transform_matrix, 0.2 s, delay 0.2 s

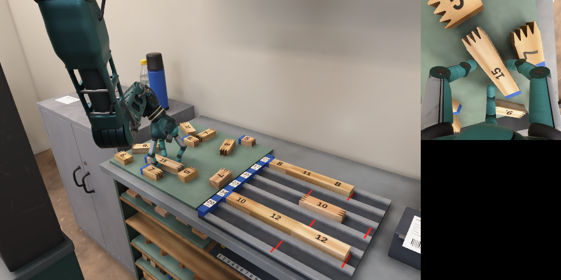R 379 181 38, -1 0 -100, -54 84 0, 61, tips 0 -39 153, 34 20 152, -34 19 152. Base. Camera -181 -561 579, 64 61 -46, 67 -74 -5
matrix: -0.842 -0.540 -0.006 0.379 -0.540 0.842 0.000 0.181 0.005 0.003 -1.000 0.038; gripper: 0.061; thumb: 0.000 -0.039 0.153; index: 0.034 0.020 0.152; middle: -0.034 0.019 0.152
base: 0.000 0.000 0.000

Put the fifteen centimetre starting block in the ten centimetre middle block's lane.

matrix: -0.842 -0.540 -0.006 0.378 -0.540 0.842 0.000 0.181 0.004 0.003 -1.000 0.039; gripper: 0.047; thumb: 0.000 -0.035 0.152; index: 0.030 0.017 0.151; middle: -0.030 0.017 0.151
